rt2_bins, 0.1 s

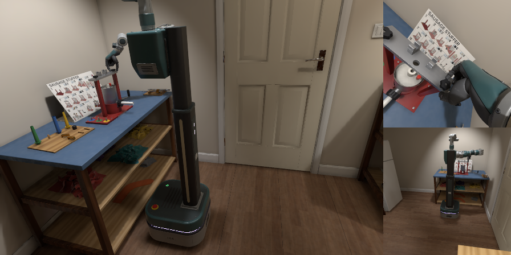R 531 -331 1058, 0 0 -100, 99 13 0, 23, tips 15 20 124, 15 73 126, 6 44 74, -10 41 66, -22 40 59. Base. Camera -495 1119 1349, 28 -86 -43, -96 -27 -7

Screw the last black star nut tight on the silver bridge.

0 129 128 128 128 127 140 210 128 129 128 128 127 128 128 128 128 128 128 128 128 128 128 128 128 128
